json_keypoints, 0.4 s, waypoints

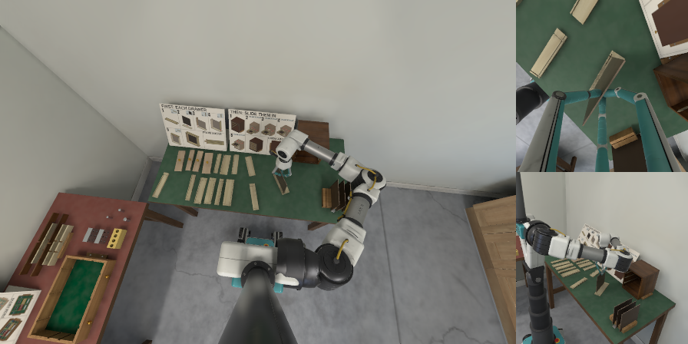R 480 -85 155, 0 -4 -100, 47 -88 3, 0, tips 0 -7 198, 4 3 198, -3 3 199. Base. Camera 37 0 1181, 39 5 -92, 12 -99 0
{"arm": {"points": [480.3, -80.7, 274.8, 475.2, -76.1, 154.6, 484.6, -93.7, 155.2], "thumb": [0.0, -6.6, 198.1], "index": [3.5, 3.1, 198.2], "middle": [-3.5, 3.1, 198.8]}, "base": [0.0, 0.0, 0.000]}

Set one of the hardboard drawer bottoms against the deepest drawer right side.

{"arm": {"points": [477.5, -74.5, 270.7, 460.9, -48.4, 149.8, 493.2, -109.1, 151.8], "thumb": [0.0, 21.5, 185.1], "index": [-30.2, -17.6, 177.2], "middle": [31.0, -18.5, 177.4]}, "base": [0.0, -0.1, 0.000]}
